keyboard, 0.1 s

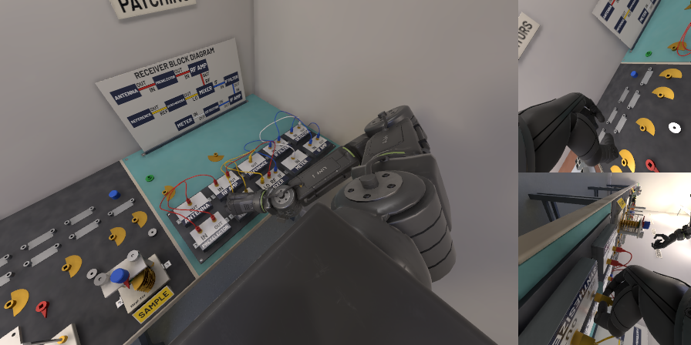R -84 544 298, -44 57 69, -85 -3 -52, 0, tips 14 30 90, 15 48 92, 5 38 53, -9 36 48, -18 35 43. L -512 390 62, -15 99 -7, 45 1 -89, 12, tips 14 -22 90, 14 -57 92, 5 -36 62, -8 -34 55, -18 -33 49. Base. Head -42 53. Camera 1443, 0 80 60, 100 0 0

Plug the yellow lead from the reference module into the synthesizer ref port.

R> d1 f2 x1 thumb 0 1 -1 index 0 -1 -1 ring 0 0 -1
